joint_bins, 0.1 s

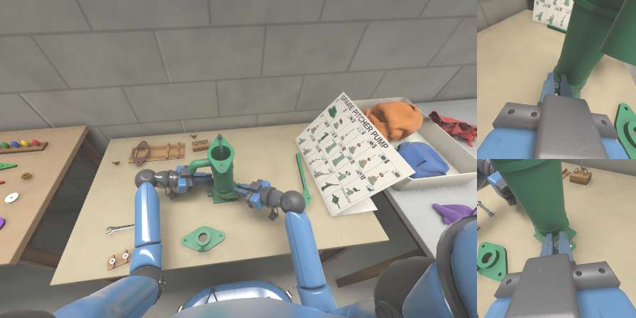R joints -3 -12 124 43 -67 -46, 478 -53 75, 58 66 -48, 75 -66 0, 12. L joints 7 12 91 70 -92 -77, 539 59 74, 15 -93 -33, -99 -16 0, 12. Torso joints 516. Base. Camera 104 -9 716, 63 -7 -77, -11 -99 0

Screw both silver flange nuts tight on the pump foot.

116 123 132 102 144 156 74 127 138 113 131 115 118 74 128 128 128 128
